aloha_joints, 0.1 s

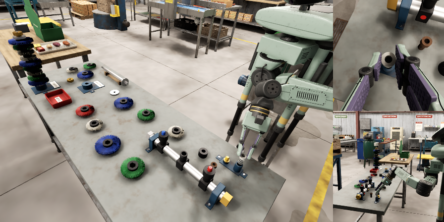R joints -99 94 77 138 -66 -82 109, 633 239 103, 54 32 -77, 51 -86 0, 22. Torso joints 537. Base. Camera 1126 441 617, -44 -66 -61, -85 52 5
[-1.736, 1.644, 1.340, 2.403, -1.148, -1.432, 1.909, 0.18, 0.537, 0.000, 0.000, 0.000]

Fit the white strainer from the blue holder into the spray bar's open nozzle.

[-1.697, 1.676, 1.275, 2.357, -1.219, -1.447, 1.942, 0.14, 0.537, 0.000, 0.000, 0.000]
